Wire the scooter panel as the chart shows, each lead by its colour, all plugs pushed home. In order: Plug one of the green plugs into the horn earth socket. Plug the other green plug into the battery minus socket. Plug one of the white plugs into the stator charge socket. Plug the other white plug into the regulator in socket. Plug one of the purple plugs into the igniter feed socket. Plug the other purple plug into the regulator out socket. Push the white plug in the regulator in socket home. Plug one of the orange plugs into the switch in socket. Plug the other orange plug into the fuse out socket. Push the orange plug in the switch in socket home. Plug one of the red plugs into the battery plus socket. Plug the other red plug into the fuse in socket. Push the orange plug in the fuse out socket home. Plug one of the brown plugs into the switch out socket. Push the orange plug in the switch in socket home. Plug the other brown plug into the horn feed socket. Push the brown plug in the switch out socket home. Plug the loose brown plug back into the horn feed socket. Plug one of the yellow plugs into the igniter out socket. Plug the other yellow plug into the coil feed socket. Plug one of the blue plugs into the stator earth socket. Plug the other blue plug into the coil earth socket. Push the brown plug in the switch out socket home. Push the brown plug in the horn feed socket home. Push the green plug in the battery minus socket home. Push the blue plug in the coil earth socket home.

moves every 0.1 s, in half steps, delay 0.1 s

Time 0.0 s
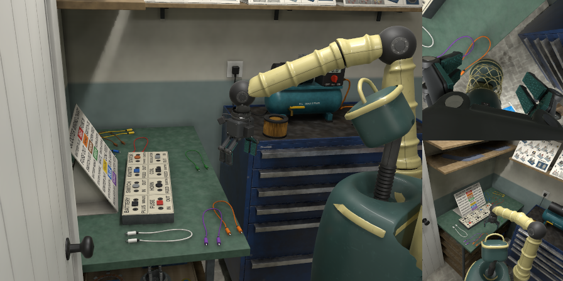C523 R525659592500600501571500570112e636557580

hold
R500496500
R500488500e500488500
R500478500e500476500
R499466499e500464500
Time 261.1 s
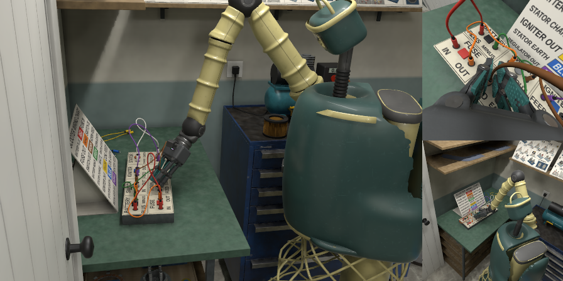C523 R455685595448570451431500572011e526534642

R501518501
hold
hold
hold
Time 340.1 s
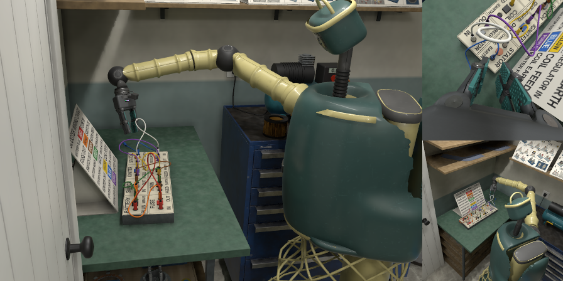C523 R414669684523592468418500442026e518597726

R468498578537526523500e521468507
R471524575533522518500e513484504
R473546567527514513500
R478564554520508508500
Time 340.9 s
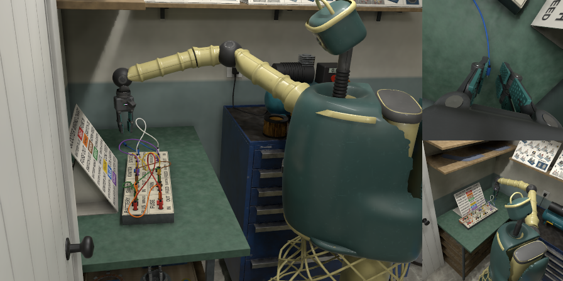C523 R403684709501600498409500458026e518598727

R497520506
R499510501
R500506503501500501500
hold
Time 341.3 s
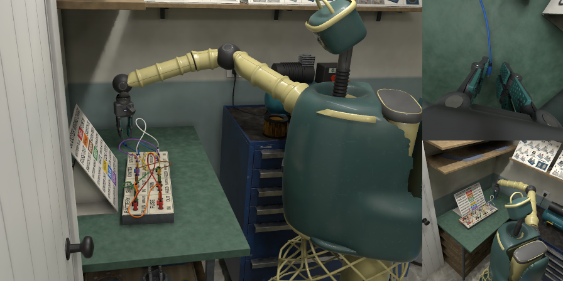C523 R402688711500600500409500458026e518600727

hold
hold
R503510497500498500500
R506522494500494500500
R507536496500490500500
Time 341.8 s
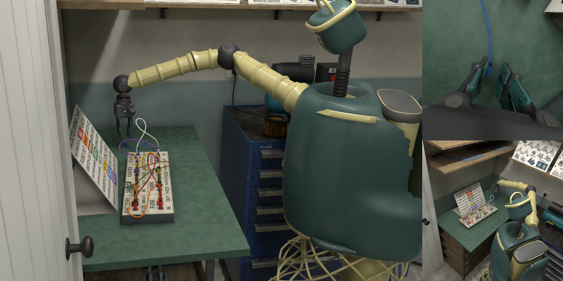C523 R403690710500600500410500457026e518600727

R506542497500488500500
R506544497500492500500
R501536499
R501522499
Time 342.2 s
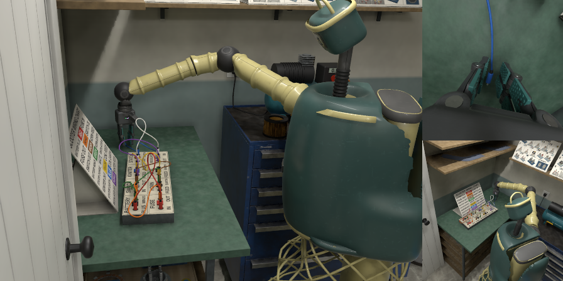C523 R404699710500600500413500452026e517604728

R501512499e501512504
R501506499
hold
hold
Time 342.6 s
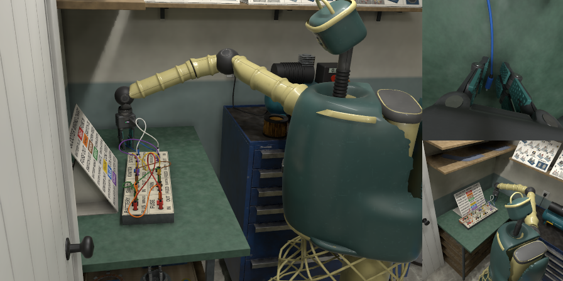C523 R404701710500600500412500452026e517605728

R500500500500500500482
hold
hold
hold
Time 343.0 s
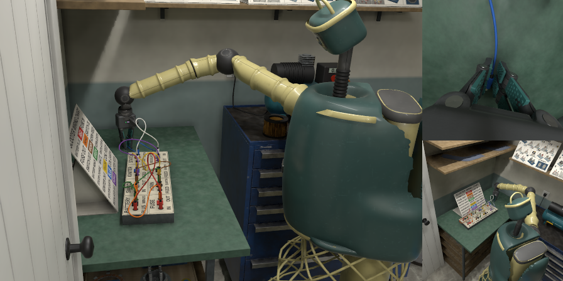C523 R404701710500600500412500452011e517605728

R499492499
R500478500500500500496
R501456499500500500504
R501436499
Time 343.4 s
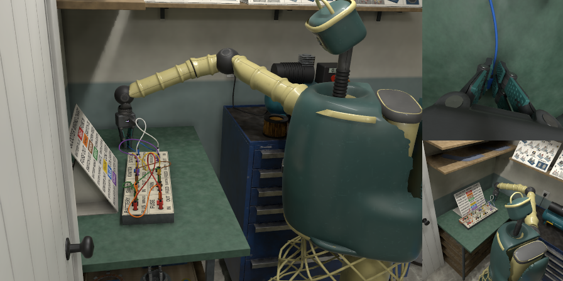C523 R404698710500600500412500452010e517603728

R500436497
R500454497
R500476500
R499488501
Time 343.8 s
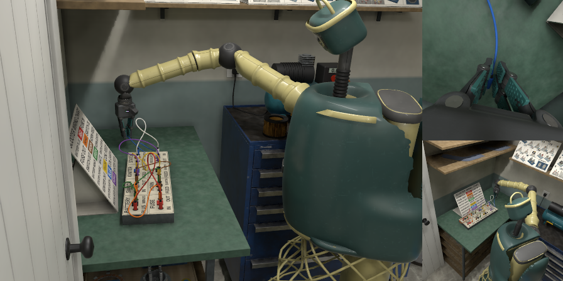C523 R404687710500600500412500452011e519598728

Re500506503
hold
hold
hold
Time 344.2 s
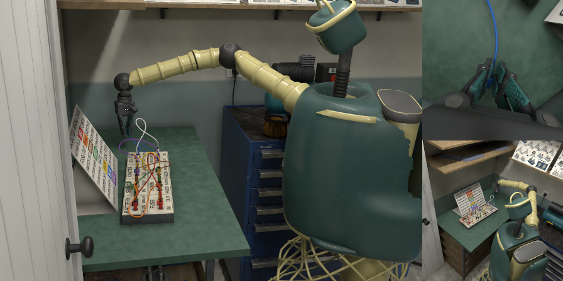C523 R404686710500600500412500452011e519599728

R508490494501506501500
R520478489506516503500
R535460484510530504500
R544444479514542506500
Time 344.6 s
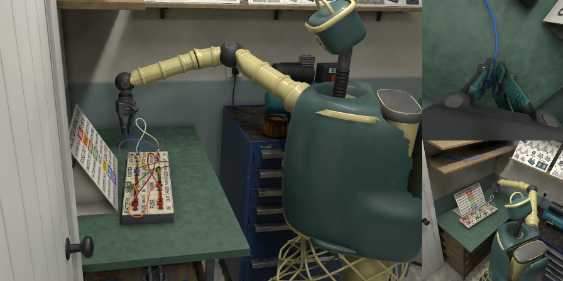C523 R407684709499600503409500459011e523593729

R549438476517550503500e533432493
R551436477518554501500e525430483
R551438477518556499500e518432476
R551440474520556497500e513436467
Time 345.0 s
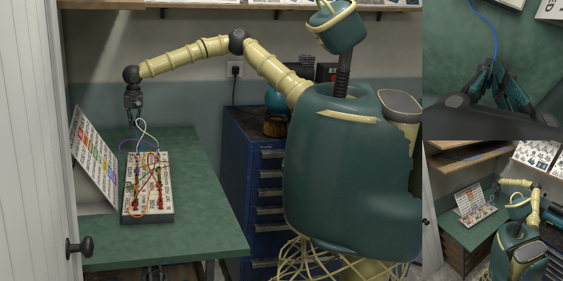C523 R417671705498599516400499496011e530578727

R552446467520554494500e506440460
R555452462518554493500e503444458
R555460453511556494500e504452465
R555472447504558496500e506464475
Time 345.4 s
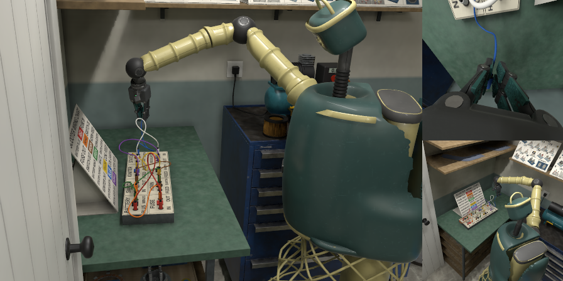C523 R429660698509596527406499535011e532566719

R551484443499560499500
R548494440496560499500
R546502439496558499500
R545504438497558500500e508482491
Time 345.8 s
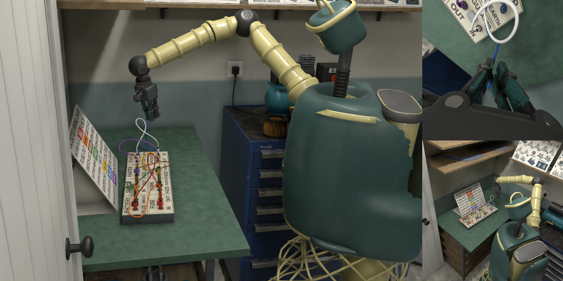C523 R440657686520596520430499572011e534560715

R546506436497558503500e511484494
R546506439497556503500e514480494
R541506448497550500500e514482494
R534504455497542500500
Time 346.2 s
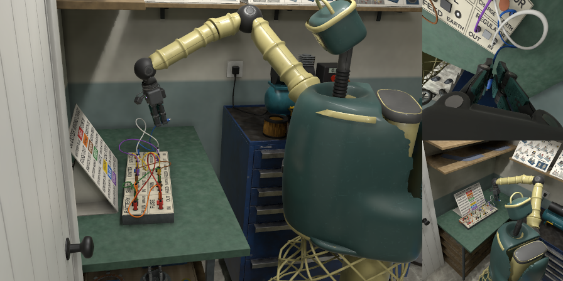C523 R450659673524597510465499594010e537556714

R524502467497528500500
R517502477499516501500
hold
R501500496500502500500
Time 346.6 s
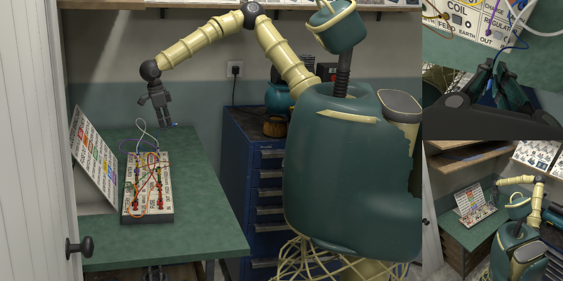C523 R455659667524597505483500599010e538553713

hold
hold
R497502489499502507500
R496506476497504517500
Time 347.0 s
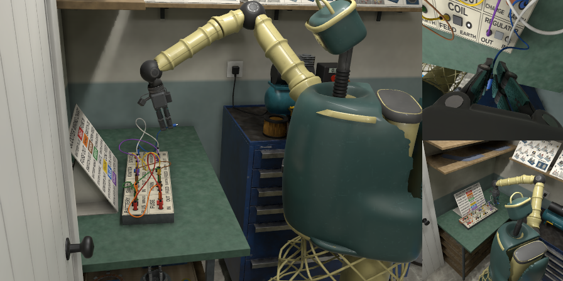C523 R454659667524597504484500599010e539553713

R494512460496508533500
R490516448494510545500e538478507
R488522441495512554500e538470496
R486528441495512557500e530456473
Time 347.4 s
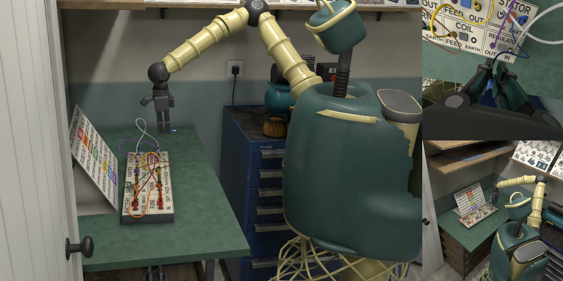C523 R452663658498600501490499599010e545548712

R486530446495508554500
R486530455496504547500
R486530463496500541500e493440400
R489526475497498531500e488450401
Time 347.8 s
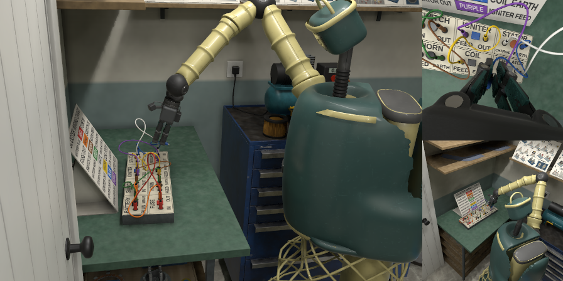C523 R449669647462593499496499600010e545536696

R493522484499496521500e487470428
R494520489499496518500e486498477
R494522492499496518500e483526531
R493520490499496518500e482552575
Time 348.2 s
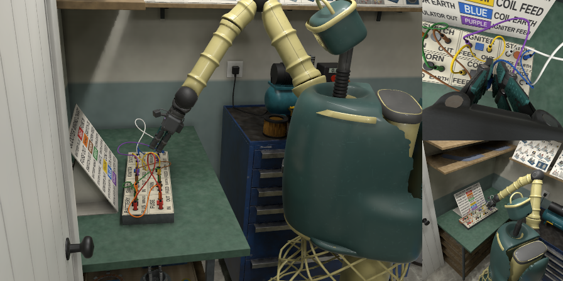C523 R447674644448585497493500600010e542535690

R489522489497496523500e479582612
R484530487496494527500e472620639
R487526490497494525500e478616622
R490516496497498517500
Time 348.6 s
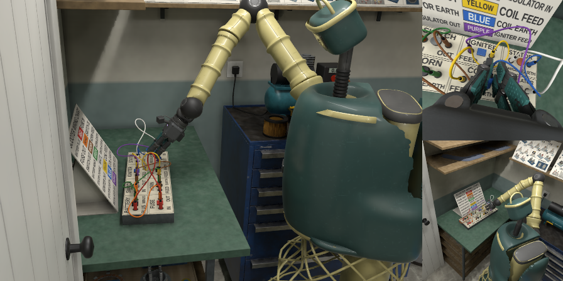C523 R445680641435576493490500599010e537555713

R496506496499498510500
R499504493500498506500
hold
hold
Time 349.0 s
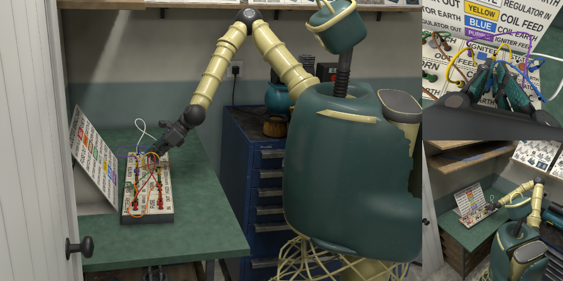C523 R444682640430571492489500599010e536561718

hold
hold
R497510500
R496522504
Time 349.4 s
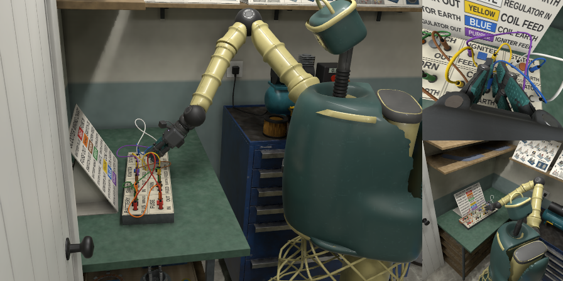C523 R444682641430571492489500599010e535561719

R496522504
R499514501
R504508499
R506508500
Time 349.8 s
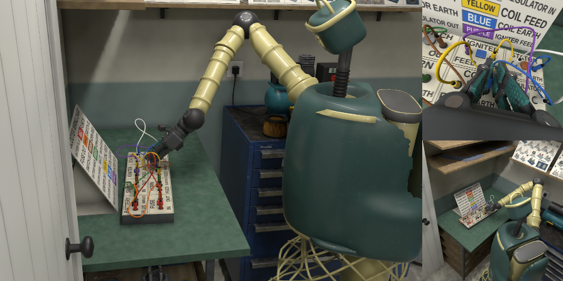C523 R443685641430571492489500599011e533565720

R510504501
R516502501
R520500503
R520500503
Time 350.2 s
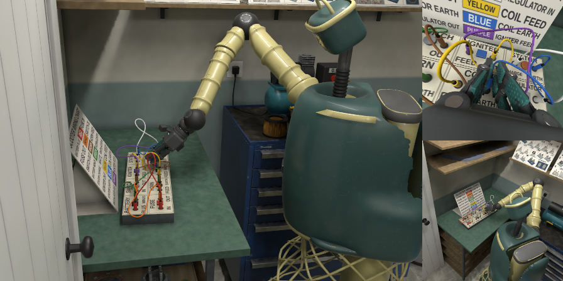C523 R444685641429569492489500599011e535566722

R520504503
R518506501
R520506503
R520506503501500496490e504488493
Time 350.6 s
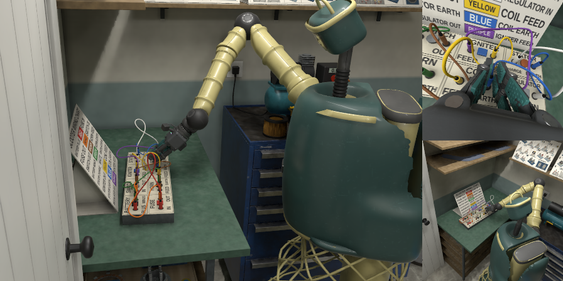C523 R446685642428569492489500599011e536566723

R513508501
R507514501
R504518501
R504520501
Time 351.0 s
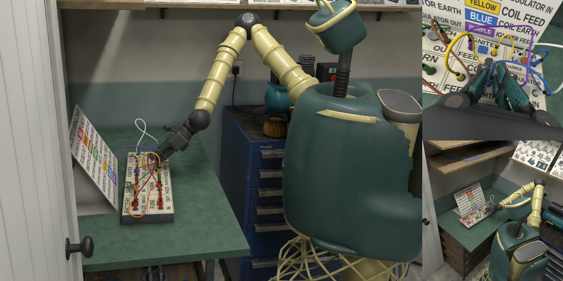C523 R447685642428569492489500599011e536566723

hold
hold
hold
hold
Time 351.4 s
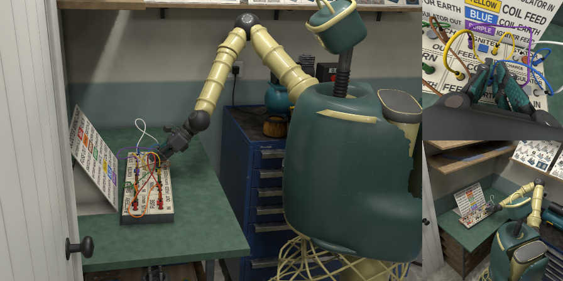C523 R447686642428569492489500599011e535567723

hold
R507512501
R511514503
R511514503500500494500
R511514503
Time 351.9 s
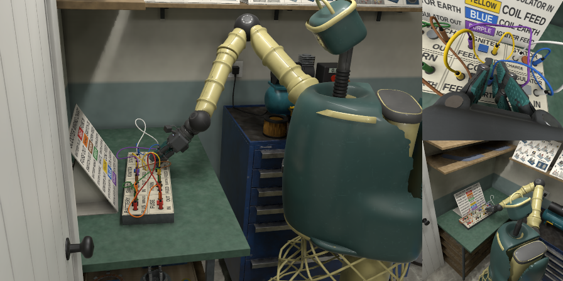C523 R448686642428569492489500599011e536568724

R510514501
hold
hold
hold
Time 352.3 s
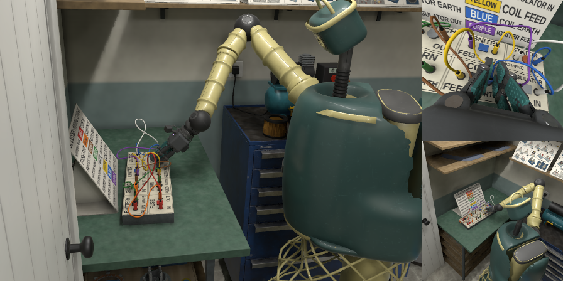C523 R448686642428569492489500599011e536568724

hold
R506508500
R501502499501500493514
R501500499500500494511
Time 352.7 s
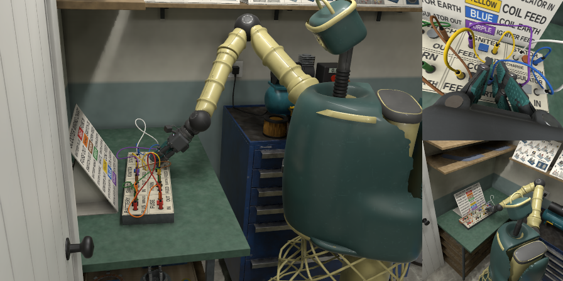C523 R448686642429570492489500599011e536567723

R501500499
R499500501501500499500
R500498500501500499500
R511488503501500496500
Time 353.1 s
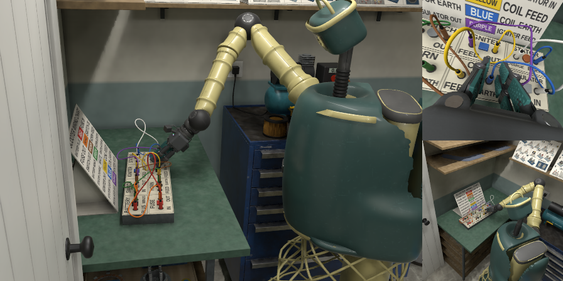C523 R448686642430571492489500599022e536565723

R525474506501500490500
R535460510501500482500e548432474
R541452510504500473500e556406449
R541454507504500470500e552390419
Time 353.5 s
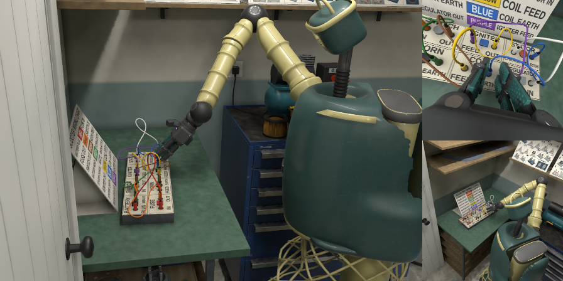C523 R455679644439579493488500599022e545552717

R537460506504500473500e545390398
R533464504504500476500e542410409
R524458501504498479500e541448456
R517448494503492480500e537494523
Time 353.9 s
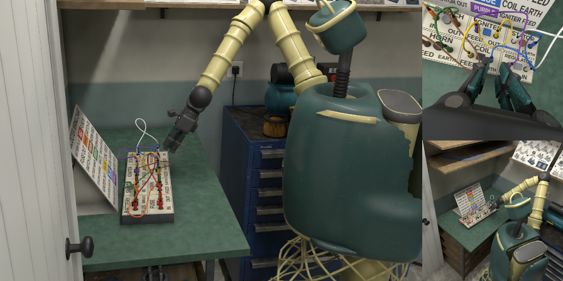C523 R462670645453588495488499599022e555535702

R513442487503486480500e531522559
R500444477503480477500
R473442456506476475500
R449454435508470472500
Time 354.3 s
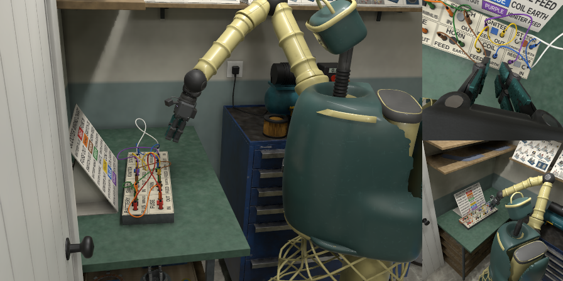C523 R461657640468595492475499597022e556540711

R435478424508462472500e397546476
R429498418510456473500e380552462
R429514421510454476500
R433526422513456479500
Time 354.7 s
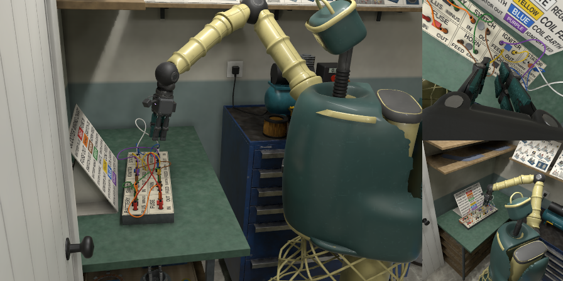C523 R447655624490599494447500585022e533549702

R439542428513462484500
R452552441508474489500e414546434
R469558463504488496500e440540461
R484552484
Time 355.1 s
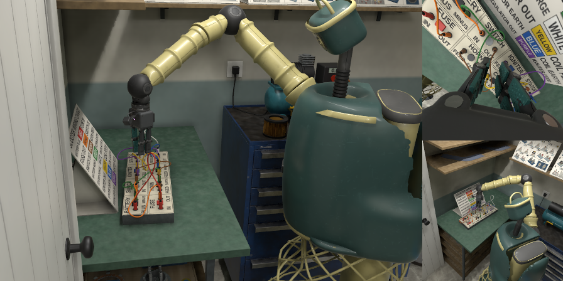C523 R436666612501600500431500573022e514558688

R494532494
R499516496
R500510497
R500506500
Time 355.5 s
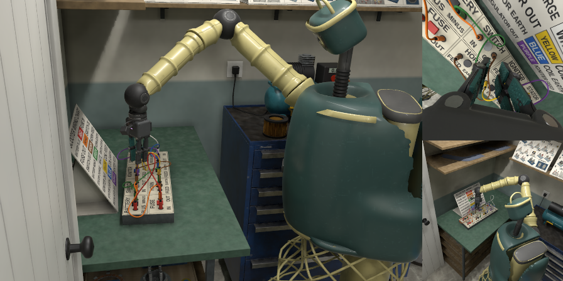C523 R435671610500600500431500573022e512560687

R500502500
hold
hold
hold
R501512501
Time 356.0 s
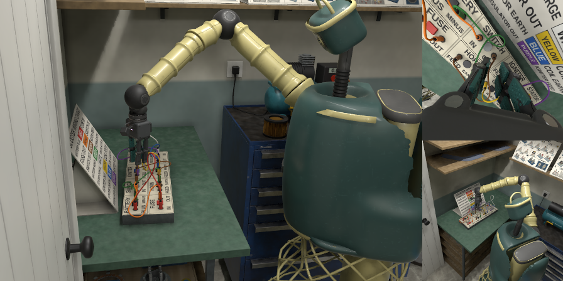C523 R435671610500600500431500573022e512560687

R503528503
R501546501
R500556500e480526497
R501554499
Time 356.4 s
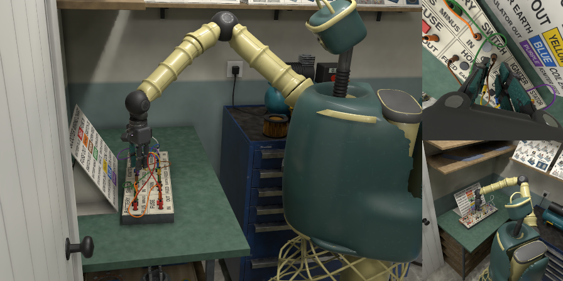C523 R436680611500600500431500573022e509564686

R501546499
R500528500500500500500
R501516499
R500508500
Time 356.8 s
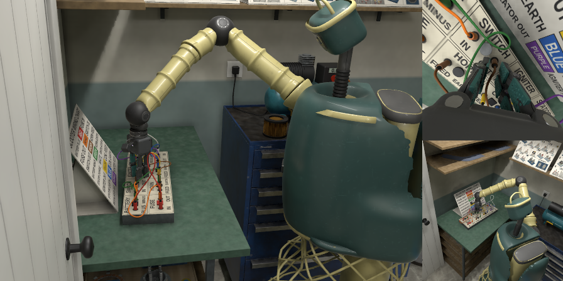C523 R436687611500600500431500573022e506567685

hold
hold
R501498499500500500478
hold
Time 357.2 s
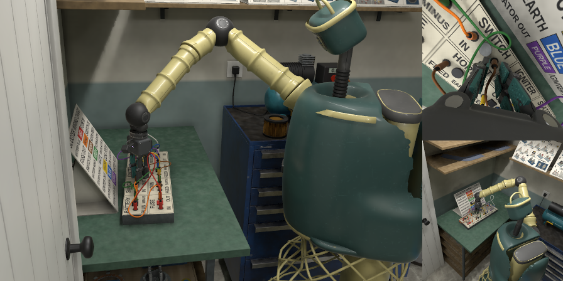C523 R436688611500600500431500573019e506567685

R500500500
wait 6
R500502500
R500506500
R500510500
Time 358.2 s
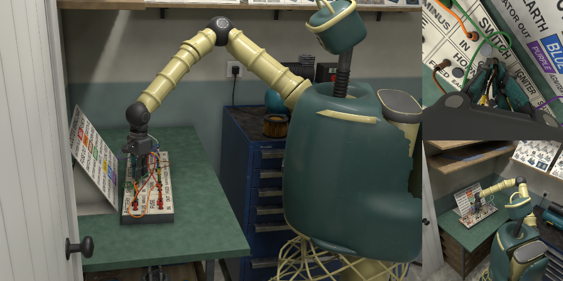C523 R436688611500600500431500573011e506567685

R500514500
R500516500
R500514500
hold
hold
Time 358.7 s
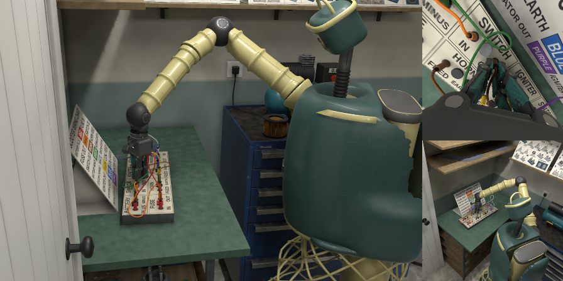C523 R436688611499600500431500573011e506567685

hold
R500508500
R499502499501500499519
hold
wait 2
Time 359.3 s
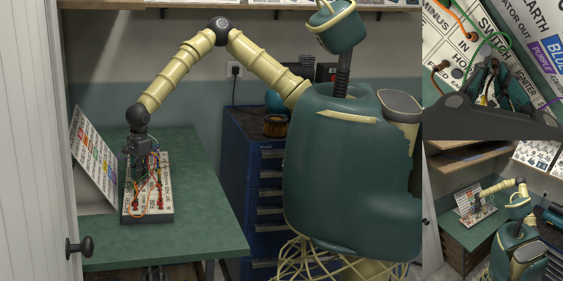C523 R436689611500600500431500573030e506567684

R501498499
hold
R500498500
R500490500
R500480500e507496510
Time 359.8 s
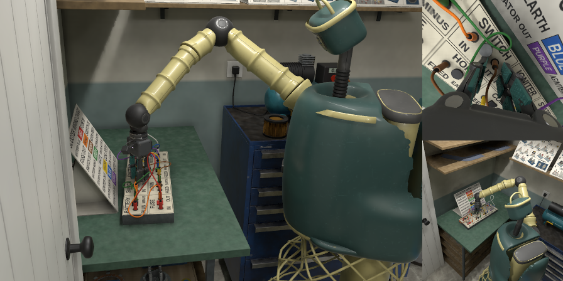C523 R436688611500600500431500573030e506566684

R501466499
R500452500
R500440500
R503434497e523476508
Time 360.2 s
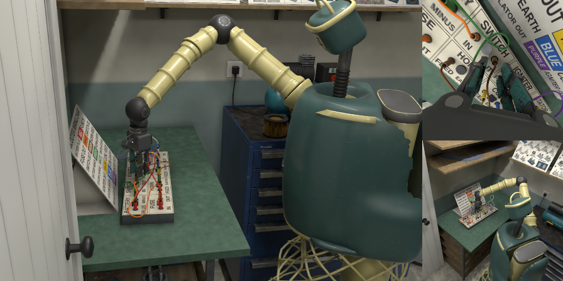C523 R436680611500600500431500573030e510562686

R511434489500494500500e523478508
R518438479500484500500
R531458469500468500500
R538478462500454500492
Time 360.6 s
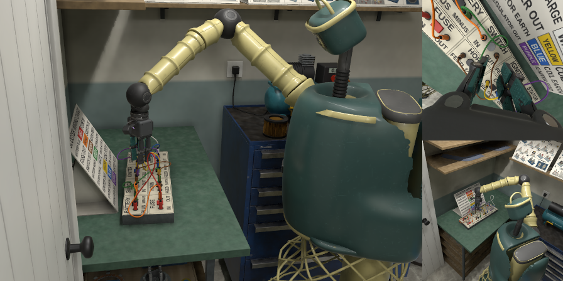C523 R439666608499600500425500567030e514558687

R541494462500448500500e496508507
R542498460499446499500e492512509
R542502460499446499500e490514504
R541506462500448500500e492512500
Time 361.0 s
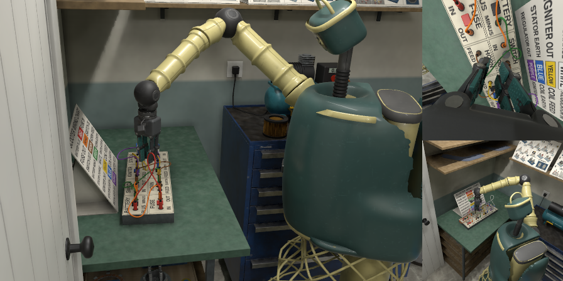C523 R448665599500600500406500533022e513559688

R538512467500458500500e490512496
R531516472500472500500e490510496
R521516482500484500500e490508496
R508512491e494506497
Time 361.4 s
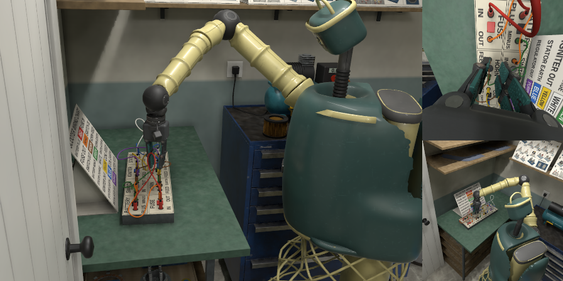C523 R455668593499600500400499506022e511561687

R503506497499498499500e496504499
R503506497e497504500
R501502499
hold
